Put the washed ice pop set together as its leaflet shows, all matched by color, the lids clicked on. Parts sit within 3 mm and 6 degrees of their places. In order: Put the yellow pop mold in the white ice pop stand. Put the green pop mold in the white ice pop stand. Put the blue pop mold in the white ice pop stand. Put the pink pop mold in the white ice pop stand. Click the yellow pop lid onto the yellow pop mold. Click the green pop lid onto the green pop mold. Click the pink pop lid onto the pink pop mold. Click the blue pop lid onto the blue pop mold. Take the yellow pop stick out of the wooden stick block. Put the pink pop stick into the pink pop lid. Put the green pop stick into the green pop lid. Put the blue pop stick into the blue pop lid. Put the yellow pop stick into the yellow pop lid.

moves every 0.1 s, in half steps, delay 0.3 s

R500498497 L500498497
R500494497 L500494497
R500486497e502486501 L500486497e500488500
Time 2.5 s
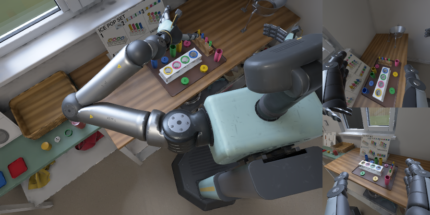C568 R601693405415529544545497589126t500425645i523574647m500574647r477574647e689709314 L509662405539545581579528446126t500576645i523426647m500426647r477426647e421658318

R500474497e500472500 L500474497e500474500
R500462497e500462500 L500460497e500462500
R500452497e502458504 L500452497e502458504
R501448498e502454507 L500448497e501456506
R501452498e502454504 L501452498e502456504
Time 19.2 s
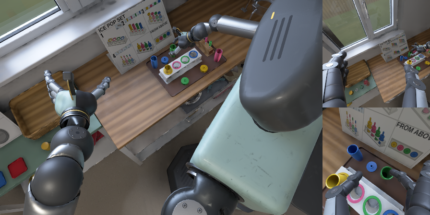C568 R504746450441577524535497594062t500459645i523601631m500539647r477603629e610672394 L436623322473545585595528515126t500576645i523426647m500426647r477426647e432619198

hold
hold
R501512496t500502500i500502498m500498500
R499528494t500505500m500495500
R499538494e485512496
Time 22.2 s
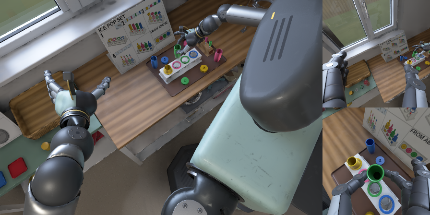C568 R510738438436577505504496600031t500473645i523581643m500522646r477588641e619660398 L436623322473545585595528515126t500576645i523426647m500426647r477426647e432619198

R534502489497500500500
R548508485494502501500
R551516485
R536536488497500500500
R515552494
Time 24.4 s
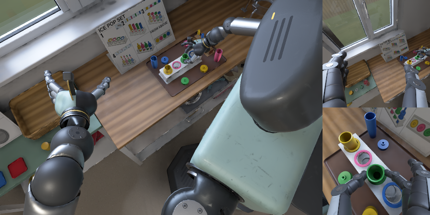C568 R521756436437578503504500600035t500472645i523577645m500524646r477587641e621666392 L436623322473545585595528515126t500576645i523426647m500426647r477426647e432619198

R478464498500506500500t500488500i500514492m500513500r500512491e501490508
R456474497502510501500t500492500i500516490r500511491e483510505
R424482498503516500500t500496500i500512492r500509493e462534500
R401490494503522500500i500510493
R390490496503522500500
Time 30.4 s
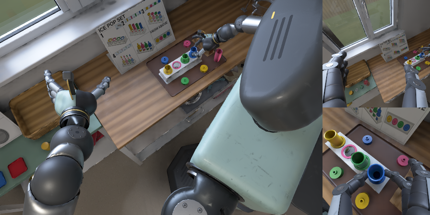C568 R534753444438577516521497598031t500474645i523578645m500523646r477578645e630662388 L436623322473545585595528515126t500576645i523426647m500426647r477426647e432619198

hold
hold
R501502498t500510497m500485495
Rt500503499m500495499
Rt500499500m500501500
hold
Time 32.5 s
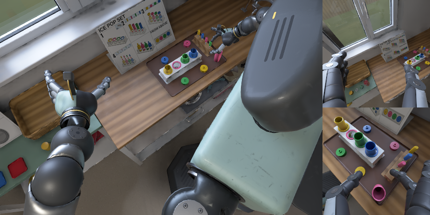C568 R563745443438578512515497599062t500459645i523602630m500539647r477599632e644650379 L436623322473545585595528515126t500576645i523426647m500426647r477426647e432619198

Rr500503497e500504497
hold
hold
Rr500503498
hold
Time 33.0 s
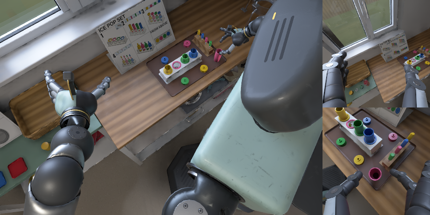C568 R571746443438578511513497599062t500459645i523602630m500539647r477600632e645652376 L436623322473545585595528515126t500576645i523426647m500426647r477426647e432619198

Rr500504497
R498496499r500502498
hold
R500498497
Rr500502498
hold
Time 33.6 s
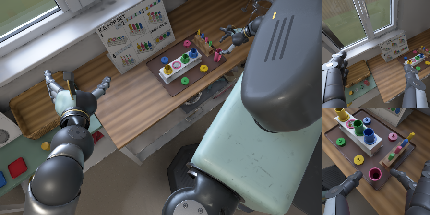C568 R571745443438578511513497599062t500459645i523602630m500539647r477602630e645651376 L436623322473545585595528515126t500576645i523426647m500426647r477426647e432619198

R501504496t500503500m500496500r500502498
R501518493t500505500m500495500
R499532492m500495500
R499544492t500505500m500495500
R501540496t500505500m500495500
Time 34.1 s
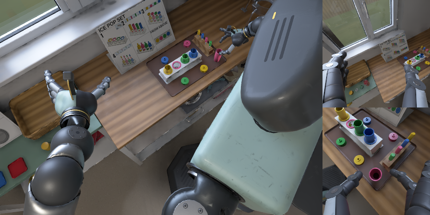C568 R571747443438578511513497599059t500460645i523602630m500537647r477600631e644652376 L436623322473545585595528515126t500576645i523426647m500426647r477426647e432619198

R503530497t500505500m500495500
R501518496t500505500m500495500
Rt500505500m500495500
Rt500505500m500494500
R501498498t500505500m500494500
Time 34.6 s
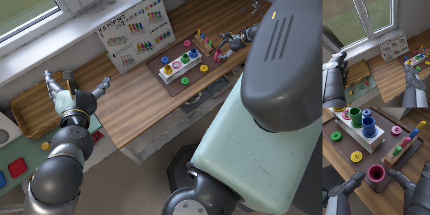C568 R570757442438578511513497599046t500467645i523602630m500530647r477600632e641657376 L436623322473545585595528515126t500576645i523426647m500426647r477426647e432619198

Rt500505500m500494500
Rt500505500m500494500
R501486498t500501499m500498499
R501466498500498500500t500505499i500499501m500490497r500502499
R500440497500496500500t500510497i500496503m500483494r500498501
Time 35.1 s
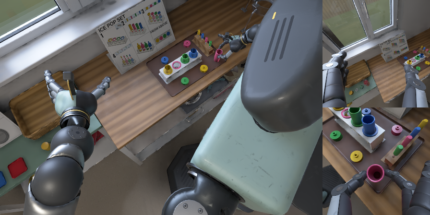C568 R571757442438578511513497599034t500472645i523602630m500524647r477600632e641657376 L436623322473545585595528515126t500576645i523426647m500426647r477426647e432619198

R497414500500492500500t500514496i500493506m500480493r500495504
R484404497500488500500r500494505e512486492
R462408492500486500500t500514496i500494505m500481493r500494505e501508493
R439428486500488500500i500494505r500493505
R413454483500488500500i500494505r500494504
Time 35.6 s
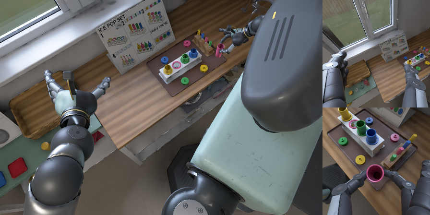C568 R569740442438578507508497600031t500473645i523597634m500522646r477597634e645651375 L436623322473545585595528515126t500576645i523426647m500426647r477426647e432619198

R398476479500488500500r500495504
R396490479500488500500i500497502r500494503
R395496477499490502500
R395498477500490503500e455506551
R398498476502490501500i500501499r500495503
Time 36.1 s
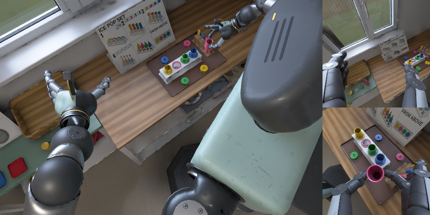C568 R546729437438579501497497600031t500473645i523589640m500522646r477588640e639654383 L436623322473545585595528515126t500576645i523426647m500426647r477426647e432619198

R395496477500492500500r500494503
R395496477500492500500
R394496475500490503500
R400498477500490503500
R411500479500492500500
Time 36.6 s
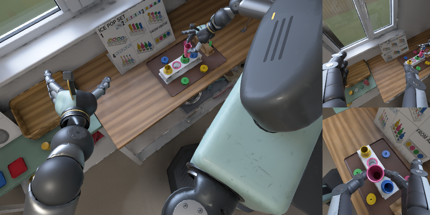C568 R518729431438579495488497599031t500473645i523585643m500522646r477580644e625656396 L436623322473545585595528515126t500576645i523426647m500426647r477426647e432619198

R434506483500492500500
R462516490502490501500
R485518496502492501500
R500508497
hold
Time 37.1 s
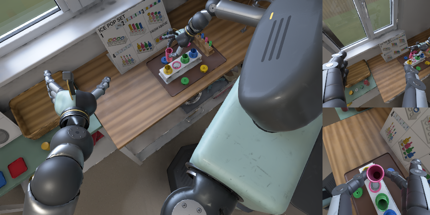C568 R497731427439578490480497598031t500473645i523584643m500522646r477579645e608665401 L436623322473545585595528515126t500576645i523426647m500426647r477426647e432619198

hold
hold
R521502499498500499500
R542510499497500500500
R557520497497500500500
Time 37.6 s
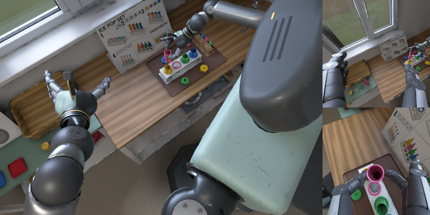C568 R497732427438578489478496598031t500473645i523584643m500522646r477579645e607666401 L436623322473545585595528515126t500576645i523426647m500426647r477426647e432619198

R557530497497500500500
R538550498
R514564499
R501568496
R498558499500500500500
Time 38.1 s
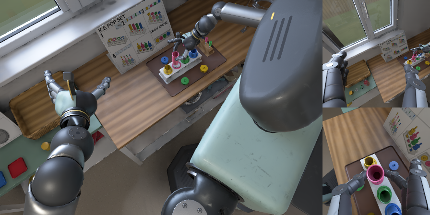C568 R508740427439578487478499598031t500473645i523584643m500522646r477579645e614664398 L436623322473545585595528515126t500576645i523426647m500426647r477426647e432619198

R501544498
R503528497
R504514495
hold
R501498498
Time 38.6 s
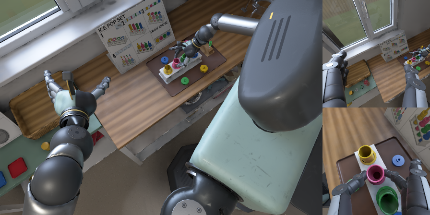C568 R508755427439578487478499598031t500473645i523584643m500522646r477579645e610671395 L436623322473545585595528515126t500576645i523426647m500426647r477426647e432619198

hold
Rt500510497i500504498m500485495r500499500
R501500498t500504499i500501499m500495499
Rt500499500i500499500m500501500r500501500
R501500498i500499501r500501500
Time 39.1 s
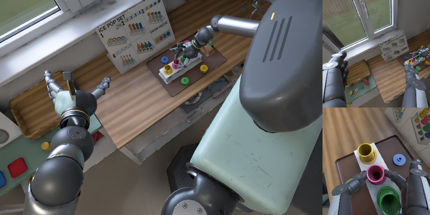C568 R509755427439578487478499598031t500473645i523585643m500522646r477578645e610671395 L436623322473545585595528515126t500576645i523426647m500426647r477426647e432619198

Rt500499500
Rt500499500m500500499
R501496498t500496500i500502499m500504500r500504498
R501480498t500492500i500508495m500509500r500510494
R501462498500504500500t500489500i500509494m500512500r500514492
R510452498500512497500t500488500i500512491m500512500r500514492
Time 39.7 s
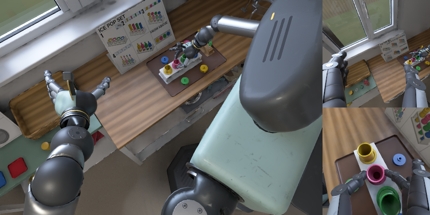C568 R509755427439578487478499598035t500471645i523585643m500524646r477579645e610671395 L436623322473545585595528515126t500576645i523426647m500426647r477426647e432619198

R518452497498520496500t500488500m500512500r500513491
R534470497498526496500t500491500i500505496m500509500r500510492
R549486496499530494500t500495500i500504497r500507494
R558496496499532494500i500504497
R559496497499534494500
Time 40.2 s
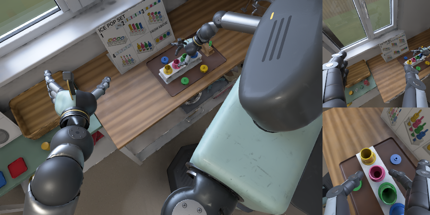C568 R511746427439579493489500599064t500458645i523596635m500539647r477597634e618666394 L436623322473545585595528515126t500576645i523426647m500426647r477426647e432619198

R559498497498534493500i500504496r500501499
R558498496498534493500r500501499e541484469
R555498496499532494500i500504496
R557498497499532494500
R558498496499532494500i500504496
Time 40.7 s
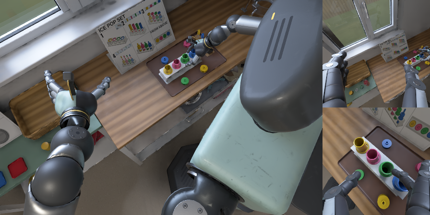C568 R527745427445583510520501598070t500455645i523599632m500543647r477602630e632662385 L436623322473545585595528515126t500576645i523426647m500426647r477426647e432619198

R558502496498534493500
R552514496498534493500
R545528495499532494500
R532550495499528494500
R524568496499524494500i500504496e487536474
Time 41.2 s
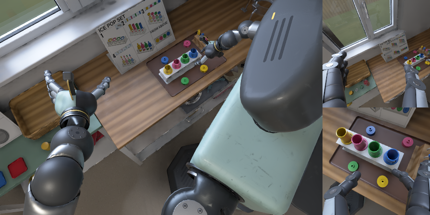C568 R542746426455586524549501587071t500455645i523599633m500543646r477603629e640661374 L436623322473545585595528515126t500576645i523426647m500426647r477426647e432619198

R511560499500518497500e484532485
R504540498500510497500
R500520497
Ri500504496
hold
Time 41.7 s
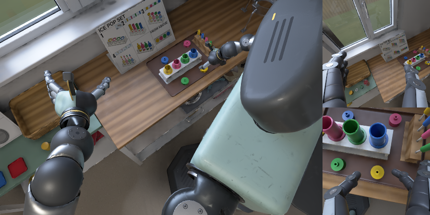C568 R549760426464588532567500574071t500455645i523598633m500543647r477603629e638669368 L436623322473545585595528515126t500576645i523426647m500426647r477426647e432619198

hold
R503512500t500503500i500505496m500496500
R506526499t500505500m500495500
R504536498m500495500
R503542497t500505500m500495500
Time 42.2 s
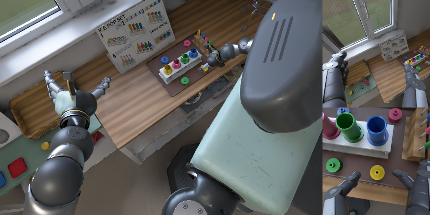C568 R549763426465588532567499574070t500455645i523598633m500543647r477603629e637670367 L436623322473545585595528515126t500576645i523426647m500426647r477426647e432619198

R501534498t500505500m500495500
R501522498t500505500m500495500
R501510498t500505500m500495500
R501502498t500505500m500495500
Rt500505500m500495500
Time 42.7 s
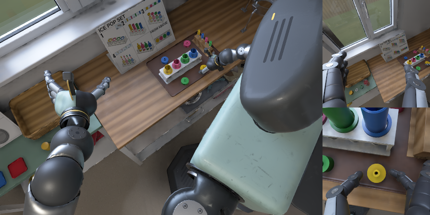C568 R549772426465588532567499574056t500462645i523602630m500535647r477603629e634674366 L436623322473545585595528515126t500576645i523426647m500426647r477426647e432619198

Rt500505500m500495500
Rt500505500m500495500
R501496498t500505500m500495500
R501482498t500505500m500495500
R501462498500498500500t500506498m500490497r500499501e514478511
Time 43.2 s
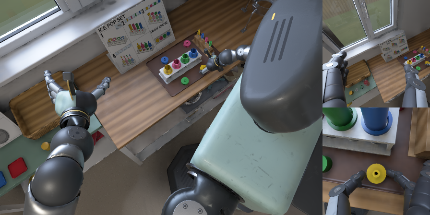C568 R549773426465588533567499574043t500468645i523602630m500529647r477603629e634675365 L436623322473545585595528515126t500576645i523426647m500426647r477426647e432619198

R500436500500490500500t500519494i500498502m500471489r500495504e524460522
R496416499500482500500t500531487i500495504m500455476r500494505e527450527
R482414493500476500500t500534485i500492506m500452473r500494505e521452535
R465422487500472500500t500534485i500493506m500452473r500494505e506460543
R441446478499470502500i500494505r500494505e486482548
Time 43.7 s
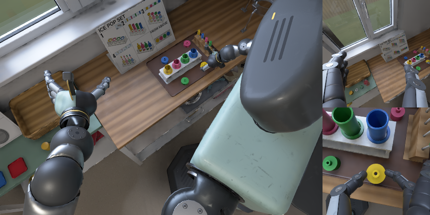C568 R549760426463588530562499578038t500471645i523600632m500526646r477599632e638667369 L436623322473545585595528515126t500576645i523426647m500426647r477426647e432619198

R422466470499468502500i500493504r500493505e470500550
R415482465500468500500r500493504e455514549
R411486464500468500500i500497502r500493504
R411492464499470502500r500493504
R411492464499470502500r500493504
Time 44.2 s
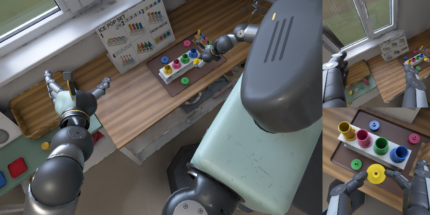C568 R532747419456588519538499593037t500472644i523587641m500526646r477590639e634663381 L436623322473545585595528515126t500576645i523426647m500426647r477426647e432619198

R415492465500470500500i500503498r500493504
R420492468500472500500
R439492473499478502500
R463494482499486502500
R482496490
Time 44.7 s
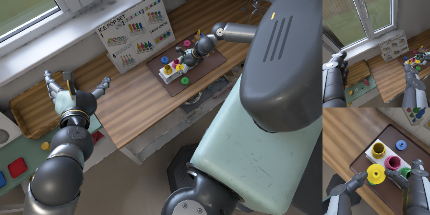C568 R508745410453588506511499599037t500472644i523586642m500526646r477581644e616673390 L436623322473545585595528515126t500576645i523426647m500426647r477426647e432619198

R497498497500498500500
hold
hold
R501498498
hold
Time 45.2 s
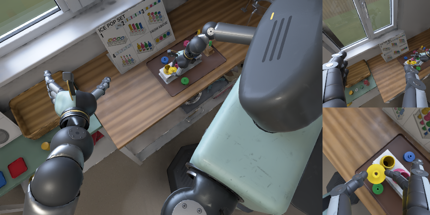C568 R503744408452588503504499600037t500472644i523586642m500526646r477579645e611675391 L436623322473545585595528515126t500576645i523426647m500426647r477426647e432619198

R496500505
R488502518
R476506532
R470508543
R472512537
R484520523
